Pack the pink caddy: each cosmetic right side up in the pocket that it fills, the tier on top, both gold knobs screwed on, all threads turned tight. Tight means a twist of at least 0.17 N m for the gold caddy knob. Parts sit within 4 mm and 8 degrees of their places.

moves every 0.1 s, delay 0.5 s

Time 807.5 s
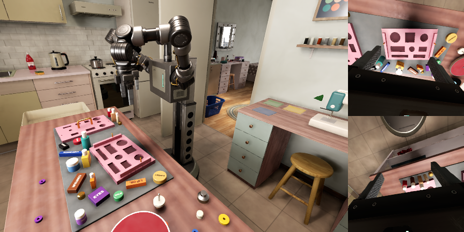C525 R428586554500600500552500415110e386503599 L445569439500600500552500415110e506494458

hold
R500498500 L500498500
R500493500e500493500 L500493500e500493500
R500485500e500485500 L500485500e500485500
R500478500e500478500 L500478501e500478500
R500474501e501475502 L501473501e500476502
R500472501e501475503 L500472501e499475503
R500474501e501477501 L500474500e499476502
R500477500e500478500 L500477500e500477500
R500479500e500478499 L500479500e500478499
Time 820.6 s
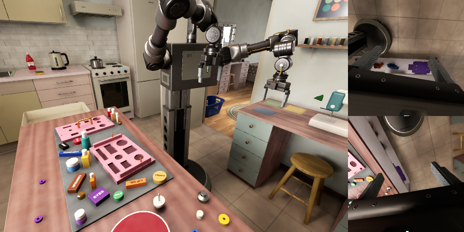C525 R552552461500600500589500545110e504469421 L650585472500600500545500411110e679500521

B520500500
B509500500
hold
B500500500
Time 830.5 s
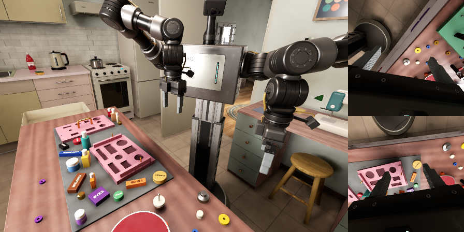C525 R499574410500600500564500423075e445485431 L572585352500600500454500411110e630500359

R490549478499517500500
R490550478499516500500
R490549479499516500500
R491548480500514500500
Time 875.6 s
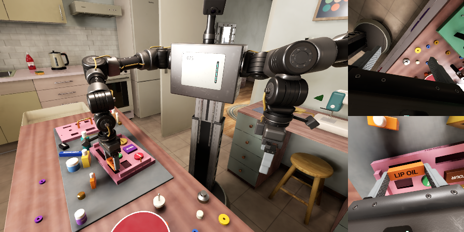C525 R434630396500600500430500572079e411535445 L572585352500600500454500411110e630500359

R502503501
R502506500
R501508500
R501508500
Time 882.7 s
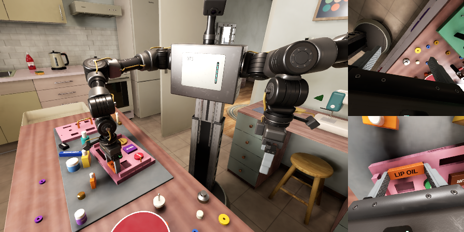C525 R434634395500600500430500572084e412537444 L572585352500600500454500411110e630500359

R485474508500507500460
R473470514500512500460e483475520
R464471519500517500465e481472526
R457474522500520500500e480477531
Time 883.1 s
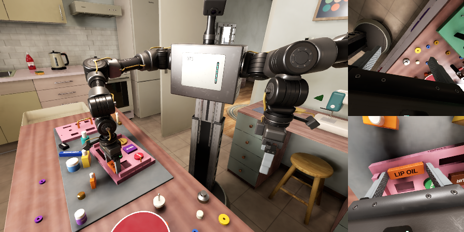C525 R434633395500600500430500572089e412537444 L572585352500600500454500411110e630500359

R456478523500521500500e481485533
R456481523500520500500e484484531
R457483522500520500500e487483528
R457485522501521500500e489485526
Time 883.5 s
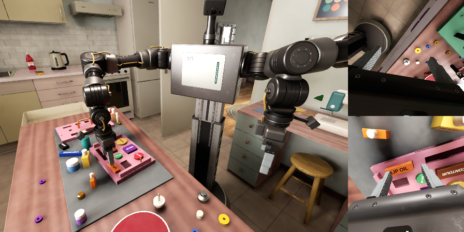C525 R425621400500600500442500581055e406527452 L572585352500600500454500411110e630500359

R457488522501521500500e490493525
R456489522500520500500
R456492522500520500500
R456495523500520500500
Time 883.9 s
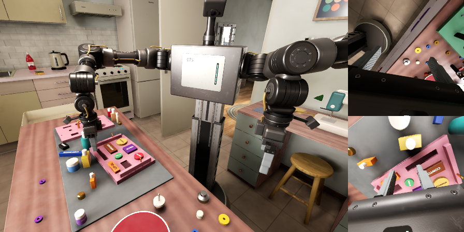C525 R407613409500600499467501594048e399520465 L572585352500600500454500411110e630500359

R456496522500520501500
R456499522501521501500
R457503522501521500500
R457509522500520500500
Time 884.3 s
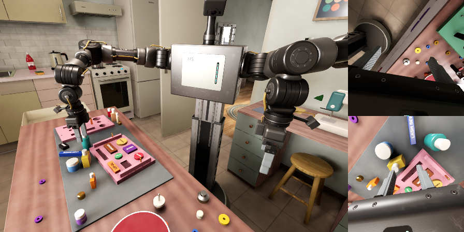C525 R392609417501600500492500600048e396519473 L572585352500600500454500411110e630501359

R456515523500520501500
R458524521500519501500
R462534519500518501500
R471540514500514500500
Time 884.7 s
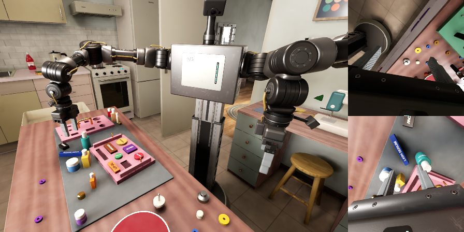C525 R373608427501600500524500597048e393520481 L572585352500600500454500411110e630501359

R481541509500509500500
R491534504500504501500
R497524502
R499512500
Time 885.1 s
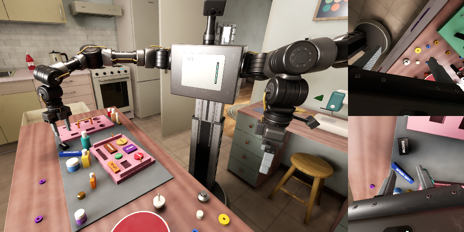C525 R358615435501600500546500589048e393525481 L572585352500600500454500411110e630501359

R500505500
hold
hold
hold
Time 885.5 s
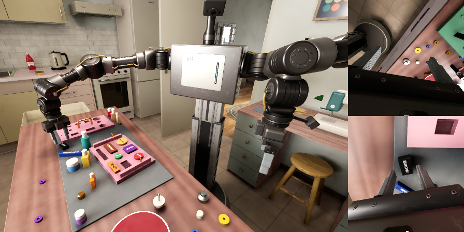C525 R351630438500600500556500583048e395536476 L572585352500600500454500411110e630501359

R501502500500501500500
R502504500500502500500
R502508500
R501510500
R500510500
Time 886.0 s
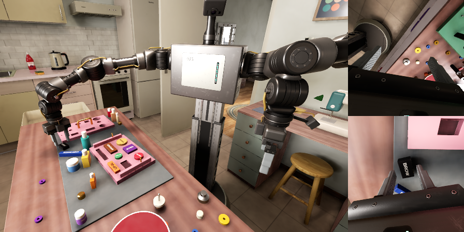C525 R351632439500600500556500583048e395539475 L572585352500600500454500411110e630501359

R500508500
R500505500
hold
hold
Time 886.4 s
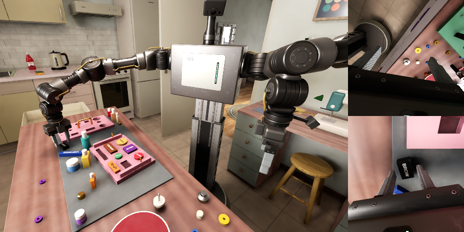C525 R351635439500600500557500582048e395540474 L572585352500600500454500411110e630501359

R500500500500500500479
hold
hold
hold
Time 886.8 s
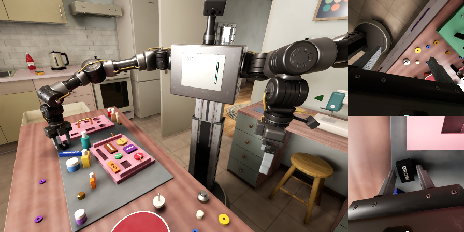C525 R351638439500600500557500582048e396542474 L572585352500600500454500411110e630501359

R501498500
R501493500500500500494
R500485500
R502472499
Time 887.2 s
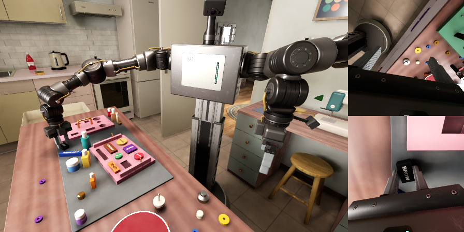C525 R351638439500600500557500582031e396542473 L572585352500600500454500411110e630501359

R506460498
R516453495500501500500
R526453491500502499500
R537459487500502499500e496468516
R544468484500502499500e499471509
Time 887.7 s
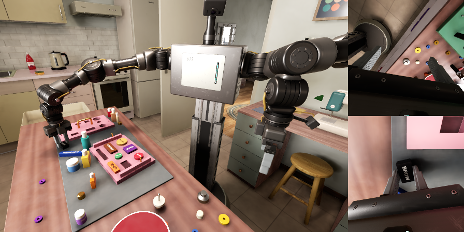C525 R351635438500600500557500582031e395540474 L572585352500600500454500411110e630501359

R550477481500503500500e501474503
R552486481501503499500e502484498
R554491479500503499500e503490492
R556496479500503499500e505490485
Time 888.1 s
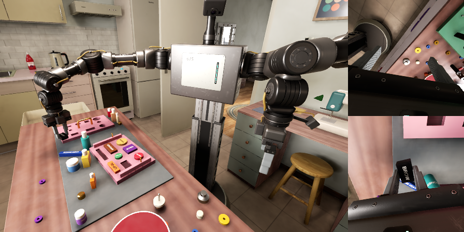C525 R358616436500600500558501581031e392526483 L572585352500600500454500411110e630501359

R556501479500503499500e506493481
R555504480500503499500e507496478
R554507480500503499500
R554509479500503500500
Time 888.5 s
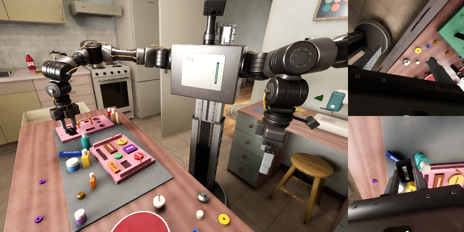C525 R378607428499600500561500579031e393518483 L572585352500600500454500411110e630501359

R555512480500503500500
R554515481500503500500
R552516481500503499500
R551519481500503499500e520511462
